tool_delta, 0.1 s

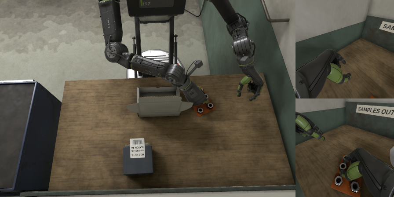R 240 895 386, 52 82 24, 41 1 -91, 10, tips 16 30 124, 16 63 125, 6 45 63, -10 43 56, -22 42 51. L 405 840 363, -24 80 -55, -92 0 40, 22, tips 15 -21 124, 15 -73 126, 6 -43 74, -10 -40 66, -22 -39 59. Base. Camera 1774, -3 92 39, 100 4 0

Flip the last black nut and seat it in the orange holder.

R496502508500500500490t502513496i502487496m500500501r500500500l500500500 L500500500500500500499t500500500i500500500m500500500r500500500l500500499
